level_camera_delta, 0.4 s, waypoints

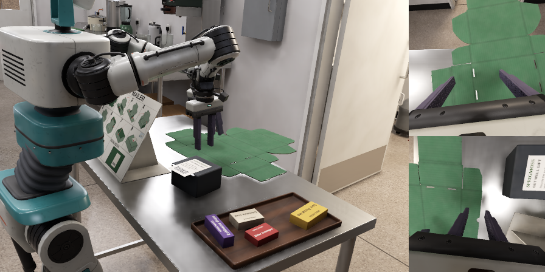R 33 493 1265, 5 100 4, -79 6 -62, 46. L 52 501 1489, 26 94 24, 66 0 -75, 128. Base. Camera 573, 2 34 94, 100 -7 0

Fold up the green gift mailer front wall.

R500542501500500500500 L502553500500500499500 B500500500
